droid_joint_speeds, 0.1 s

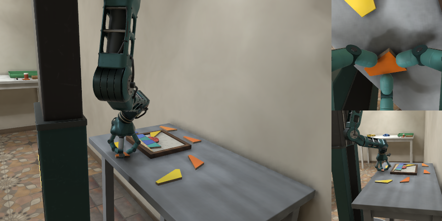R joints -52 -25 101 41 -67 96, 122 163 806, 0 0 -100, 54 -84 0, 28, tips 0 -22 136, 19 11 135, -20 11 136. Torso joints 823. Base. Camera -176 -701 1230, 47 84 -25, 88 -48 4

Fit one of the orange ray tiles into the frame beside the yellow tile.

[-0.02, -0.13, 0.48, 0.00, -0.24, -0.44, 0.83, 0.000, 0.000, 0.000, 0.000, 0.000, 0.000, 0.000, 0.000, 0.000, 0.000, 0.000, 0.000, 0.00]
